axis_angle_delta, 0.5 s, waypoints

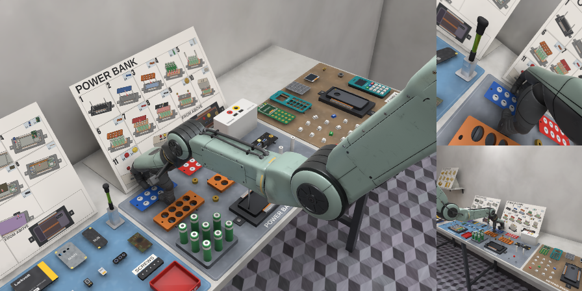R 717 130 824, 0 0 -100, 99 17 0, 26, tips 22 24 129, 22 87 130, 8 52 89, -13 49 80. Base. Camera -53 497 1665, 62 -46 -64, -62 -79 -3

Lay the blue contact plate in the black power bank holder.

position: -0.1 -0.1 0.9; gripper: 1.0; thumb: 0.1 0.4 -0.1; index: 0.1 -0.5 -0.1; middle: 0.0 0.0 -0.4; ring: 0.0 0.0 -0.4
